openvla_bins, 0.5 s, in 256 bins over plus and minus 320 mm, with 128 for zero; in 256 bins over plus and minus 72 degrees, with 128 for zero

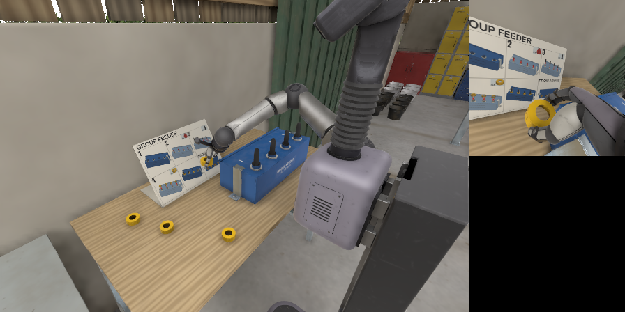R -115 20 966, -39 80 46, 0 -50 87, 46, tips 13 11 104, 20 70 105, 5 70 105, -8 36 48. Base. Camera 713, 0 -86 -50

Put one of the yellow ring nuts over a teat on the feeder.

158 113 107 128 138 134 100 128 128 128 128 128 128 128 128 128 128 128 128 128 128 128
